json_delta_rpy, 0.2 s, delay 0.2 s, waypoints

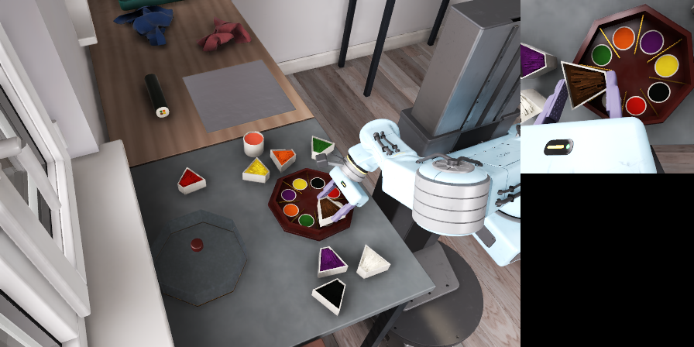R -115 -414 68, 1 -65 -76, -100 -4 2, 57. Base. Camera 384 -784 865, -60 24 -76, 37 93 1

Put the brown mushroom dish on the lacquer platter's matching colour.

{"arm": {"position": {"x": -4.4, "y": 4.4, "z": -5.3}, "rotation": {"roll": 0.5, "pitch": -0.3, "yaw": 3.1}, "grip": 0.70}, "base": {"forward": 0.5, "left": 0.0, "turn_left": 0.0}}
